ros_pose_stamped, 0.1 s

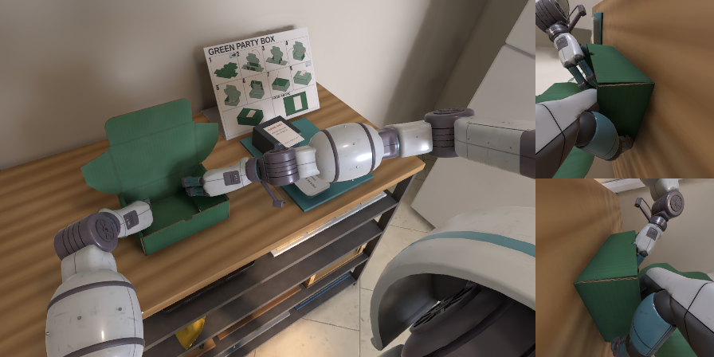R 706 116 909, 77 9 -63, 3 98 19, 54, tips 21 20 153, 30 97 154, 6 92 154. L 716 342 893, 78 9 -62, -4 99 9, 3, tips 27 -58 151, 30 -81 153, 6 -81 154. Base. Camera 64 425 1650, 54 -46 -71, -57 -82 9
right_pose: {position: {x: 0.7061, y: 0.1156, z: 0.9089}, orientation: {x: 0.054, y: 0.900, z: 0.078, w: 0.426}}
right_gripper: {position: 0.0536}
right_thumb: {thumb_x: 0.0213, thumb_y: 0.0202, thumb_z: 0.1529}
right_index: {index_x: 0.0295, index_y: 0.0967, index_z: 0.1544}
right_middle: {middle_x: 0.0058, middle_y: 0.0917, middle_z: 0.1544}
left_pose: {position: {x: 0.7164, y: 0.3417, z: 0.8928}, orientation: {x: 0.000, y: 0.901, z: 0.051, w: 0.432}}
left_gripper: {position: 0.0031}
left_thumb: {thumb_x: 0.0270, thumb_y: -0.0577, thumb_z: 0.1512}
left_index: {index_x: 0.0297, index_y: -0.0814, index_z: 0.1531}
left_middle: {middle_x: 0.0058, middle_y: -0.0810, middle_z: 0.1538}
base: {forward: 0.0000, left: 0.0000, turn_left: 0.000}

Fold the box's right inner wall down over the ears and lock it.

right_pose: {position: {x: 0.7102, y: 0.1138, z: 0.9000}, orientation: {x: 0.045, y: 0.906, z: 0.061, w: 0.417}}
right_gripper: {position: 0.0517}
right_thumb: {thumb_x: 0.0209, thumb_y: 0.0204, thumb_z: 0.1529}
right_index: {index_x: 0.0298, index_y: 0.0956, index_z: 0.1546}
right_middle: {middle_x: 0.0058, middle_y: 0.0866, middle_z: 0.1544}
left_pose: {position: {x: 0.7175, y: 0.3413, z: 0.8801}, orientation: {x: 0.002, y: 0.893, z: 0.055, w: 0.447}}
left_gripper: {position: 0.0004}
left_thumb: {thumb_x: 0.0269, thumb_y: -0.0861, thumb_z: 0.1360}
left_index: {index_x: 0.0297, index_y: -0.0658, index_z: 0.1486}
left_middle: {middle_x: 0.0069, middle_y: -0.0711, middle_z: 0.1497}
base: {forward: -0.0001, left: 0.0000, turn_left: 0.000}
